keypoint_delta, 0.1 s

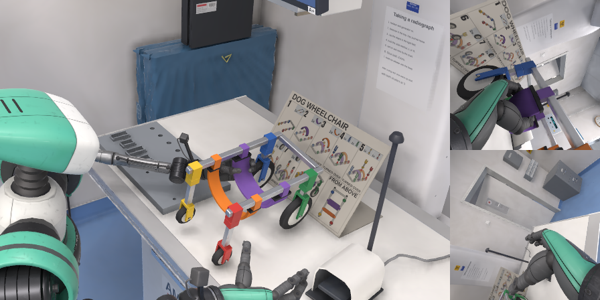R 130 722 790, 43 -11 90, 89 21 -40, 96, tips 15 -12 123, 21 106 124, 4 106 125, -13 107 122, -28 104 102. L 102 882 1340, 55 -31 -77, -82 -2 -58, 30, tips 17 -25 123, 23 -74 124, 6 -65 123, -10 -43 55, -22 -41 51. Base. Camera 1066, 3 52 85, 100 -5 0

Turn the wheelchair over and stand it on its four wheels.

R500500499 L490513512514509507490509490t506478494i498517497m500504499r500501501l500500500 B500500500
